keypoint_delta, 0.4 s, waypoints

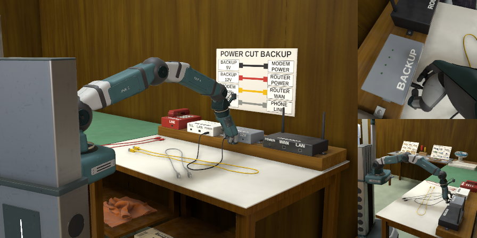R 213 393 1739, -5 69 72, 45 67 -60, 12, tips 17 28 106, 18 66 108, 7 44 70. Base. Camera 453, 0 17 99, 100 1 0

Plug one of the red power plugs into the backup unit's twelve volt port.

R483451455505503497500495504t500502501i499498500m500499504 B500500500
